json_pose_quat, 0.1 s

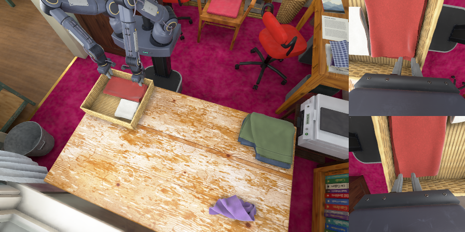R 401 -135 853, 1 0 -100, 100 4 1, 23. L 392 105 848, 0 0 -100, -100 -4 0, 23. Base. Camera 973 593 1837, -38 -17 -91, -33 94 -4
{"right": {"position": [0.401, -0.135, 0.853], "rotation": [0.003, 0.694, 0.720, 0.002], "gripper": 0.023}, "left": {"position": [0.392, 0.105, 0.848], "rotation": [0.002, -0.721, 0.693, 0.000], "gripper": 0.023}, "base": [0.000, 0.000, 0.000]}

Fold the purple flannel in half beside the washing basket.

{"right": {"position": [0.401, -0.135, 0.864], "rotation": [0.003, 0.693, 0.721, 0.002]}, "left": {"position": [0.392, 0.105, 0.860], "rotation": [0.002, -0.721, 0.693, 0.001]}}
